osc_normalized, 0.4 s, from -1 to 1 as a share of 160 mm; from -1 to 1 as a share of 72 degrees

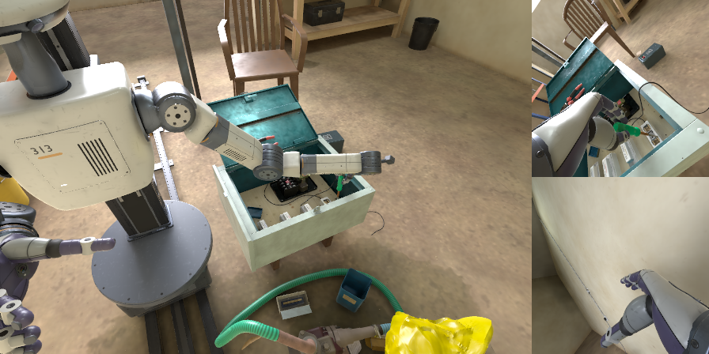R 498 53 923, 46 89 1, 80 -43 41, 96, tips 15 -12 123, 21 106 124, 4 106 125, -13 107 122, -28 104 102. L 133 761 419, -8 -6 -100, 99 -13 -7, 12, tips 15 -33 125, 23 -57 125, 6 -61 126, -10 -41 62, -21 -40 56. Base. Camera 702 199 1200, -65 27 -71, 41 91 -2

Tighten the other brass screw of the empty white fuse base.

[0.000, 0.000, 0.000, 0.000, 0.000, 0.000, -1.00, 0.000, 0.000, 0.000, 0.000, 0.000, 0.000, 0.000, 0.000, 0.000, 0.000, 0.000, 0.000, 0.000, 0.000, 0.000, -0.006, -0.004, 0.002, 0.006, 0.004, 0.105, 1.00, 0.000, 0.000, 0.000, 0.000, 0.000, 0.000, 0.000, 0.000, 0.000, 0.000, 0.000, 0.000, 0.000, 0.000, 0.000, 0.000, 0.000, 0.000]
